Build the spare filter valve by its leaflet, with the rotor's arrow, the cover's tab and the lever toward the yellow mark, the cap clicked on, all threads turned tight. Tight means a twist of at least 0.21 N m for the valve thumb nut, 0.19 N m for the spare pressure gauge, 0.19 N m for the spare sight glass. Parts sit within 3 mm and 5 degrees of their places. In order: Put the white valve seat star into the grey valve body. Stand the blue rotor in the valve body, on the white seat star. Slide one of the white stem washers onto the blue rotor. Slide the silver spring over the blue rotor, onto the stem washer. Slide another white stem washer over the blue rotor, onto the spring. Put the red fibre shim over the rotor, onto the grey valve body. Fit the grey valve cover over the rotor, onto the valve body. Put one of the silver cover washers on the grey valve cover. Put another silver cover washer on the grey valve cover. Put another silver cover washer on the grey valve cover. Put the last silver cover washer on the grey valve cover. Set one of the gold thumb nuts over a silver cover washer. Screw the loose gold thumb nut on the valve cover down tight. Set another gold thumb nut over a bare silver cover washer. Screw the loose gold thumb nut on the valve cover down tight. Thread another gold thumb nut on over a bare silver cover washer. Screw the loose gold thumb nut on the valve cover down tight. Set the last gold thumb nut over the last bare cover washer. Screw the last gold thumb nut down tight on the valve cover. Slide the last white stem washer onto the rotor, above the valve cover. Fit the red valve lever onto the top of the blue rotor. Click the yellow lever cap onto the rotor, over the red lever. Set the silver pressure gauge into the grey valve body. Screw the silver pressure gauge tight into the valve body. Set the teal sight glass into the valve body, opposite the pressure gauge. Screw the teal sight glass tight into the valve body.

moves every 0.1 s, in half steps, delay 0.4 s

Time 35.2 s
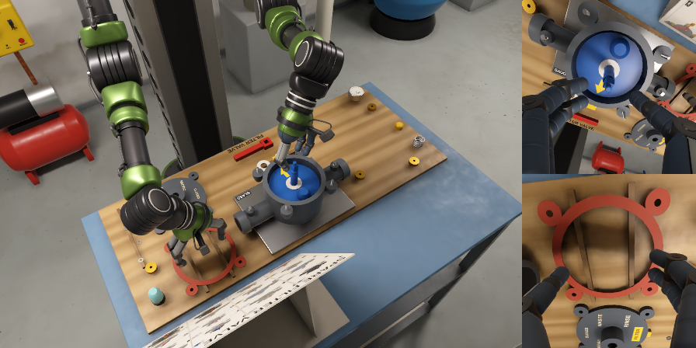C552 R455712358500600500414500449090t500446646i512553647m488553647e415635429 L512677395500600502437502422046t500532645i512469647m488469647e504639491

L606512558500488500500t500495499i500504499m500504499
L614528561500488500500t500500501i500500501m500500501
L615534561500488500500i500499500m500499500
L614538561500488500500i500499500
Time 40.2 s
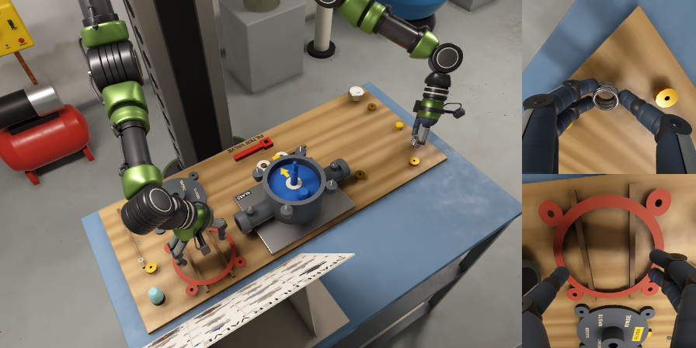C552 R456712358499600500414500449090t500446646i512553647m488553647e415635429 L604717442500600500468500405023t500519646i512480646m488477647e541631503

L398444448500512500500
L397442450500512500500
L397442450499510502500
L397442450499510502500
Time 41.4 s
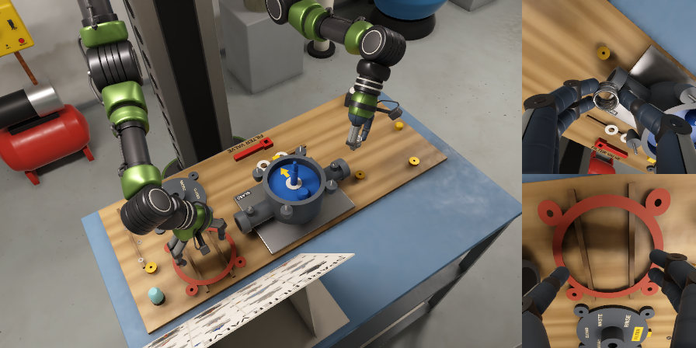C552 R456712358500600500414500449090t500446646i512553647m488553647e415635429 L550686414501600500450501413022t500519645i512481646m488478647e513642503

L395462449500512500500
L411486458500512500500
L433508469500510500500
L463516485
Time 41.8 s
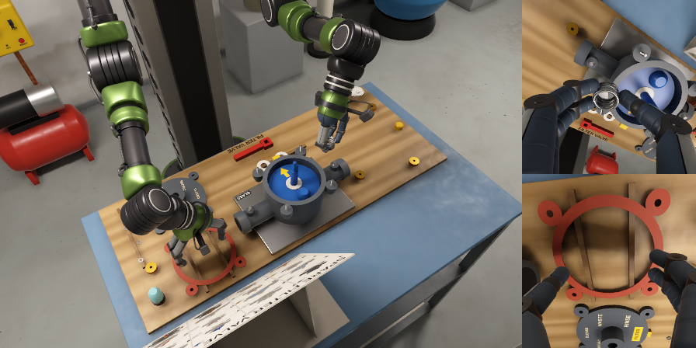C552 R456712358500600500414500449090t500446646i512553647m488553647e415635429 L531676405501600500444500417022t500519645i512481646m488478647e509641498

L485508494499502502500
hold
hold
hold
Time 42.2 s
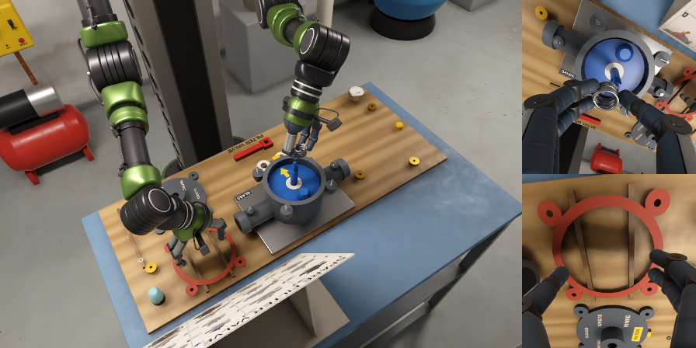C552 R455712358500600500414500449090t500446646i512553647m488553647e415635429 L514672396501600500438501421022t500519645i512481646m488478647e505639492

hold
hold
L502500505
hold
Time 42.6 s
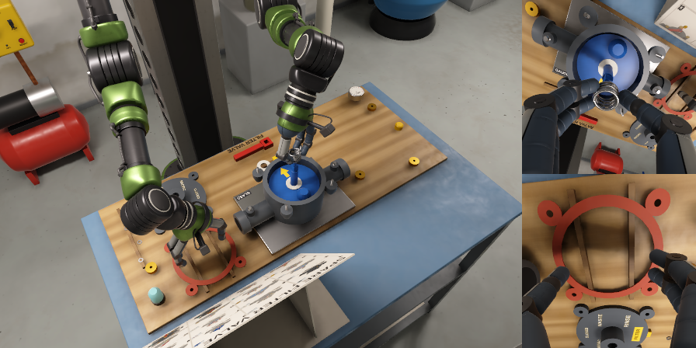C552 R456712358500600500414500449090t500446646i512553647m488553647e415635429 L512674395500600500438500422022t500519645i512481646m488478647e504639491

hold
hold
hold
L500518500496500500500
L500538496494500500500
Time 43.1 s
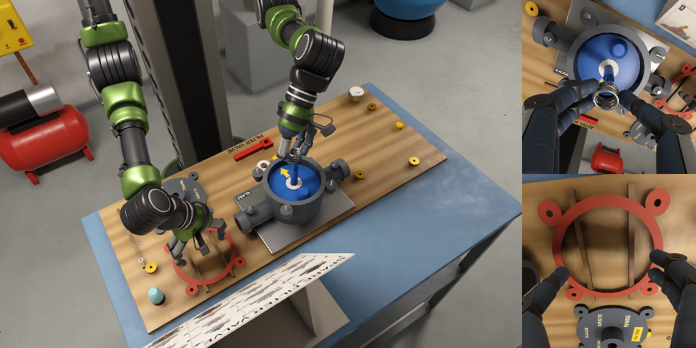C552 R455712358500600500414500449090t500446646i512553647m488553647e415635429 L512674395500600500438500422022t500519645i512481646m488478647e504639491

L501552498
L500550500
L499548502497500501500
L499548502
L501548503
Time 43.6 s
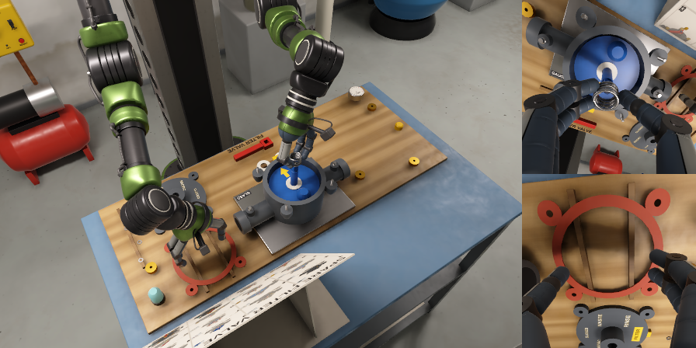C552 R455712358500600500414500449090t500446646i512553647m488553647e415635429 L513678395500600498438499422022t500519645i512481646m488478647e504639492

L501548503
L501546503
L499542502
L499528502
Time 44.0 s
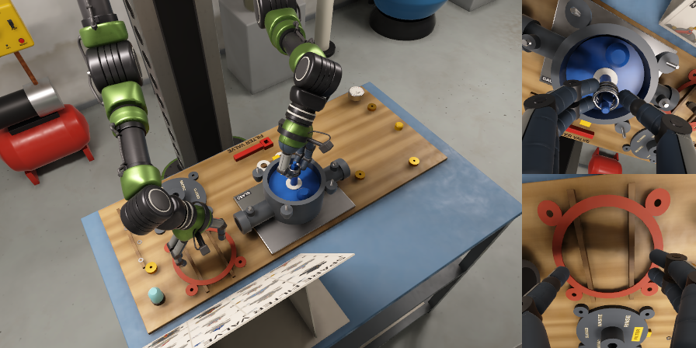C552 R455712358500600500414500449090t500446646i512553647m488553647e415635429 L512688394500600497438497422022t500519645i512481646m488478647e504640494

hold
hold
hold
Lt500494498i500504499m500507498
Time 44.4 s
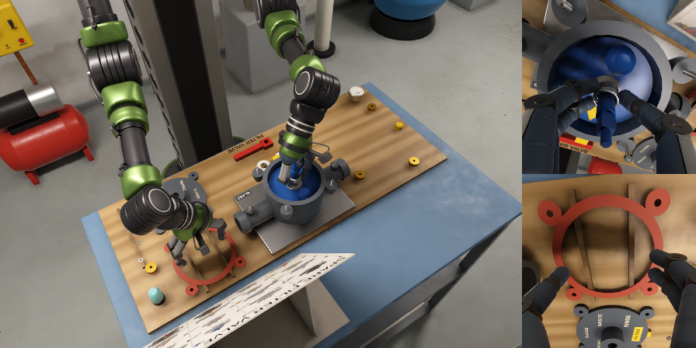C552 R456712358500600500414500449090t500446646i512553647m488553647e415635429 L513696394500600497438497422022t500519645i512481646m488478647e504640494

L501496503t500498500i500501500m500502500
Lt500501500i500499500m500499500
L501492503t500502500i500498500m500498500
L499474504t500503500i500497500m500497500
L499448504t500504500i500496500m500496500
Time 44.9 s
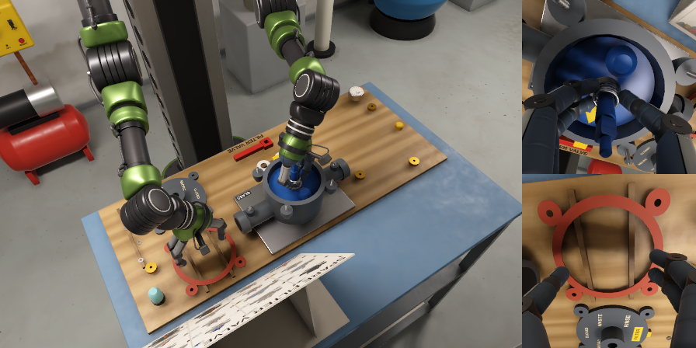C552 R455712358500600500414500449090t500446646i512553647m488553647e415635429 L513697394500600497438497422022t500519645i512481646m488478647e504640494

L499426504t500507500i500495500m500495500
L499414502i500496500m500498500
L501422503i500497500
L501438503
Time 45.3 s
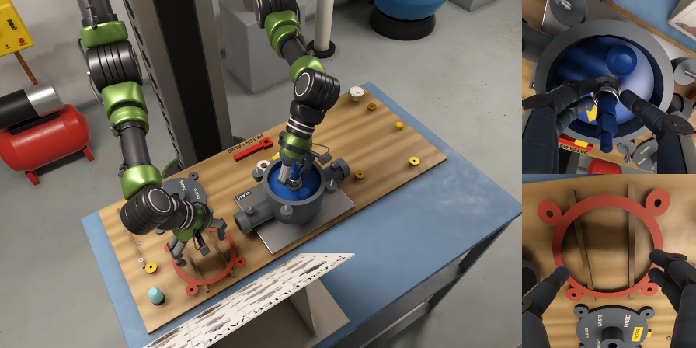C552 R456712358500600500414500449090t500446646i512553647m488553647e415635429 L513695394500600497438497422027t500521646i512479646m488476647e504640495

L501462503
hold
hold
hold
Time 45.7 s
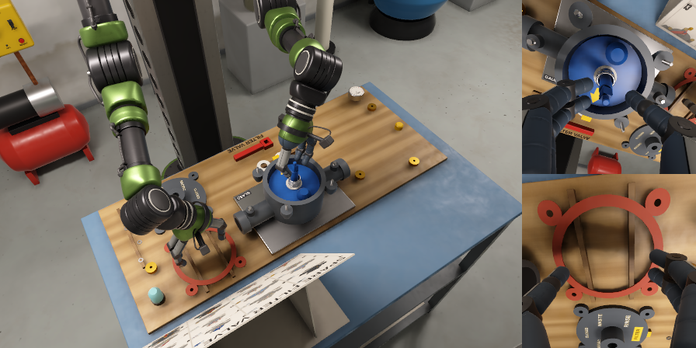C552 R455712358500600500414500449090t500446646i512553647m488553647e415635429 L512683394500600496438497422037t500527646i512474646m488472647e504640494

L494500536502490501500t500504500i500496500m500497500
L488504573502480501500t500506500i500494500m500495500
L483512607502470501500
L483522618502466501500
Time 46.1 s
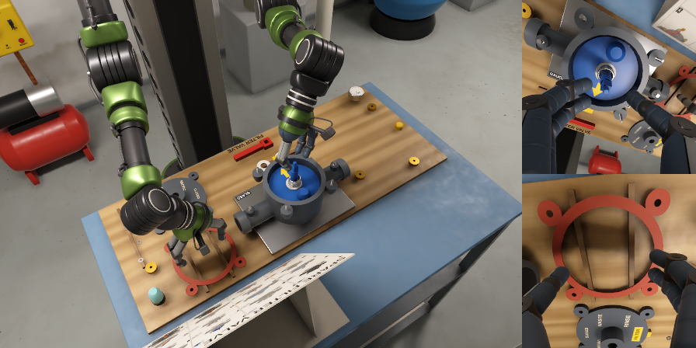C552 R456712358500600500414500449090t500446646i512553647m488553647e415635429 L513677394500600497438497422038t500528646i512473646m488472647e504640493

L482538620502462501500
L484554610503462499500
L485574595503462499500
L487590581503464499500
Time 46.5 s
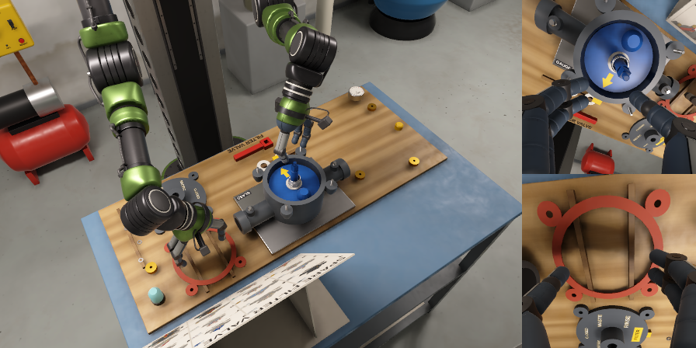C552 R456712358500600500414500449090t500446646i512553647m488553647e415635429 L511678402500600497444498417045t500532646i512469647m488469647e502644503

L491606561502468501500
L493612545502472501500
L496606526502478501500
L499590514500484500500
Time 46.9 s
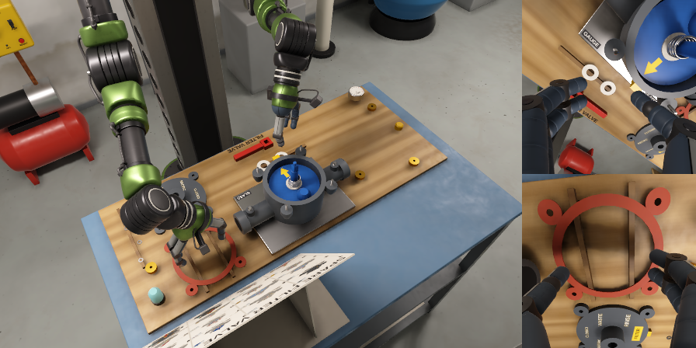C552 R455712358500600500414500449090t500446646i512553647m488553647e415635429 L508687425500600499468499405049t500534646i512467647m488468647e497648525

L500556506500490500500
L499526504
hold
hold
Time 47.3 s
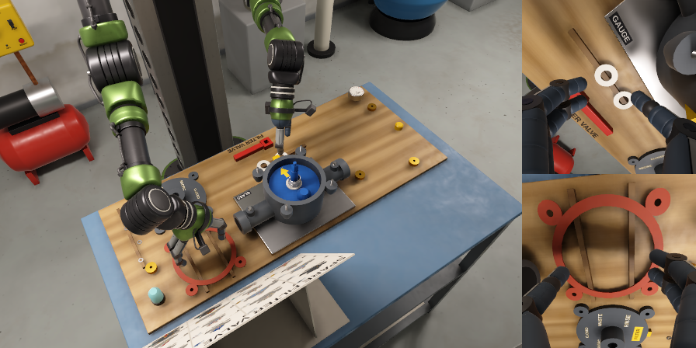C552 R455712358500600500414500449090t500446646i512553647m488553647e415635429 L506704433500600500484500401049t500534646i512467647m488468647e494649536

hold
L499514502498500499500
L499530502
L499540502
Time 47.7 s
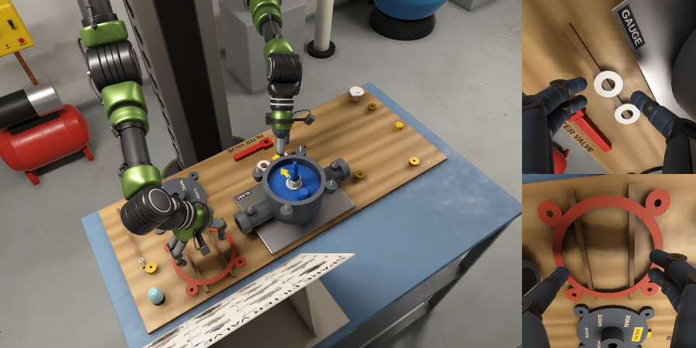C552 R456712358500600500414500449090t500446646i512553647m488553647e415635429 L506714434500600501490501401049t500534646i512467647m488468647e494649536

L499536502t500496500i500504500m500505500
L499526502t500495500i500505500m500506500
Lt500495500i500505500
Lt500495500i500505500m500506500
L499500502t500495500i500500501m500506500
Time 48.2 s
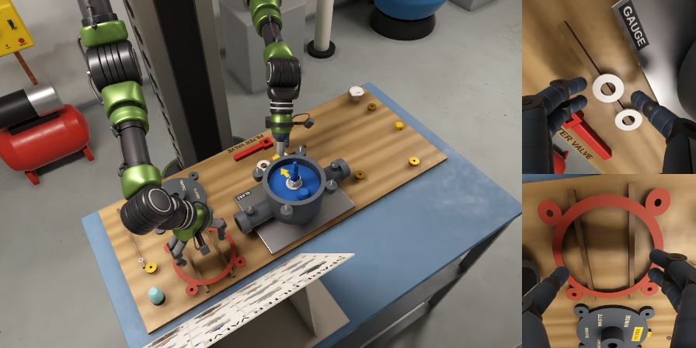C552 R456712358500600500414500449090t500446646i512553647m488553647e415635429 L506718434500600500490500401049t500534646i512467647m488468647e495649536

Lt500495500i500499500m500506500
Lt500498500m500503500
Lt500497499i500504499m500504499
Lt500494498i500507499m500507498
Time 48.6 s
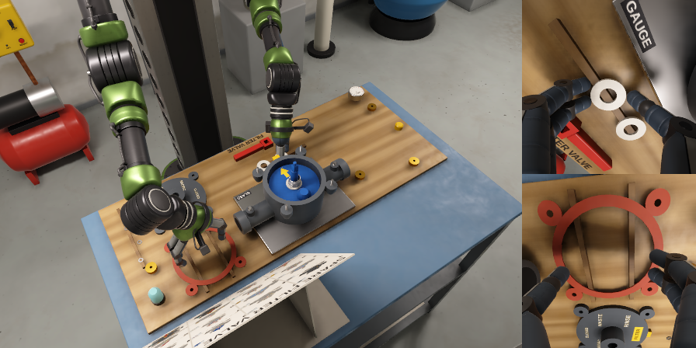C552 R456712358500600500414500449090t500446646i512553647m488553647e415635429 L506722434500600500490500401039t500528646i512472647m488473647e495649536

Lt500491497i500509498m500509497
L500494500i500507498
L500462500498502499500m500510497
L501424498498504499500i500506499
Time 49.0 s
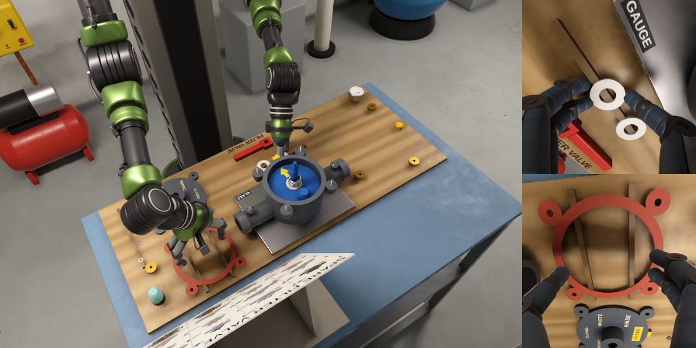C552 R456712358500600500414500449090t500446646i512553647m488553647e415635429 L506722434500600500490500401035t500526646i512471647m488475647e495649536

L503394499500504500500i500503500m500511497
L504382500500504500500t500494498m500510497
L508376497500506500500t500493498m500511497
L514376493500506500500
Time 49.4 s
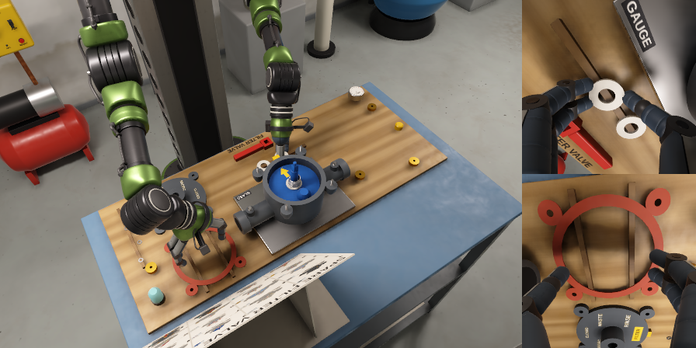C552 R456712358500600500414500449090t500446646i512553647m488553647e415635429 L506720434500600500490500401031t500524645i512475646m488476647e495649536

L523378486502508501500
L536384476503508499500
L551406454503508499500
L560430431500508500500
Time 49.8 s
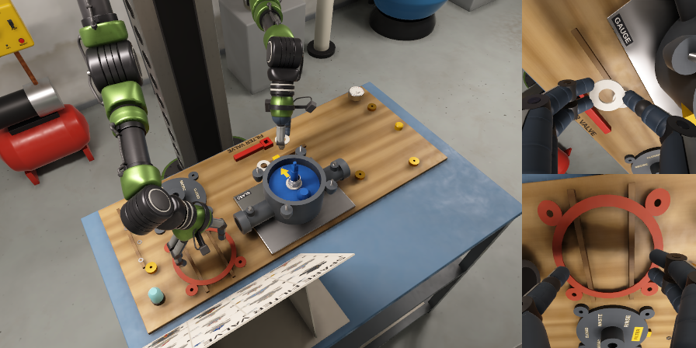C552 R455712358500600500414500449090t500446646i512553647m488553647e415635429 L507700433500600499487499401031t500524645i512476646m488476647e494649537

L543456408500508500500t500495499i500501500m500508498
L517474393500508500500
L489488383
L470500387500506500500t500494499i500502500m500509498
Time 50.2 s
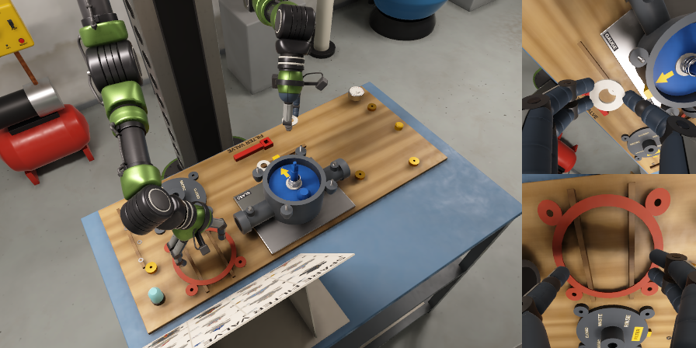C552 R455712358500600500414500449090t500446646i512553647m488553647e415635429 L513679429501600500482500402031t500524645i512476646m488476647e496649527

L466516407t500493498i500503499
L473530433498504499500t500492498m500510497
L484526465i500503499
L494514489498502499500
